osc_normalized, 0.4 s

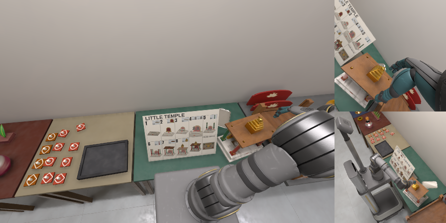R 260 -361 336, 1 0 -100, 98 22 1, 72, tips 12 -3 105, 17 81 106, 3 82 105. Base. Camera 14 149 789, 62 -7 -78, -12 -99 0

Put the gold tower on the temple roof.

[-0.015, -0.004, -0.001, 0.000, 0.000, 0.000, -0.79, 0.000, 0.000, 0.000, 0.000, 0.000, 0.000, 0.000, 0.000, 0.000, 0.000, 0.000, 0.000]
